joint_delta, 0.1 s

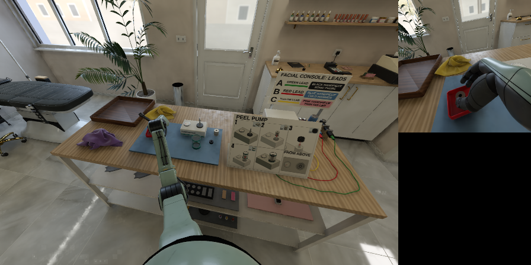R joints -22 41 73 -7 -59 66, 846 334 88, 32 62 -72, 88 -47 0, 42, tips 19 25 148, 31 86 150, 8 87 150, -14 49 79. Torso joints 553. Camera 114 4 691, 75 3 -66, 4 -100 0

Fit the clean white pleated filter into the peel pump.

R494496549432436567500t500499500i500500500m500500500r500500500
